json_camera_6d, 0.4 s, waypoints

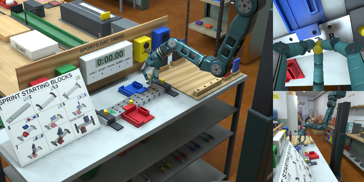R 74 -65 2060, -21 81 55, 97 22 5, 14, tips 0 -16 150, 13 7 150, -13 7 150. Base. Camera 1132, 0 -85 -53
{"arm": {"position": [0.074, -0.065, 2.060], "rotation": [0.086, -0.549, 0.831, 0.973, 0.224, 0.048], "gripper": 0.014, "thumb": [0.000, -0.016, 0.150], "index": [0.013, 0.007, 0.150], "middle": [-0.013, 0.007, 0.150]}, "base": [0.000, 0.000, 0.000]}

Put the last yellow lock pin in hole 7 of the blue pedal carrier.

{"arm": {"position": [0.049, -0.055, 2.068], "rotation": [0.075, -0.535, 0.842, 0.978, 0.202, 0.041], "gripper": 0.000, "thumb": [0.000, -0.006, 0.145], "index": [0.000, 0.000, 0.142], "middle": [0.001, 0.000, 0.142]}, "base": [0.000, 0.000, 0.000]}
